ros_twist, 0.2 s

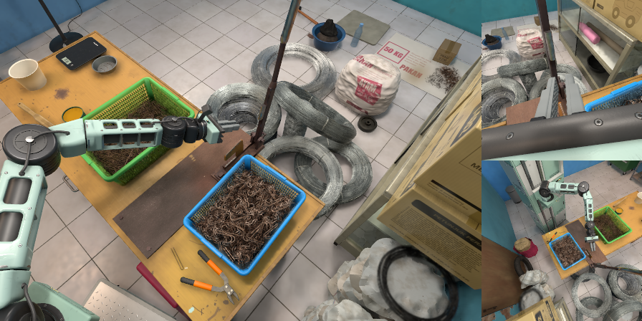R 959 -224 223, 73 -55 -41, -52 -83 19, 12. Camera 432 -508 996, 46 23 -86, 43 -90 -1

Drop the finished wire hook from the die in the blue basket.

twist: {linear: {x: -0.151, y: 0.057, z: -0.151}, angular: {x: -0.01, y: 0.22, z: -0.09}}
gripper: {position: 0.012}
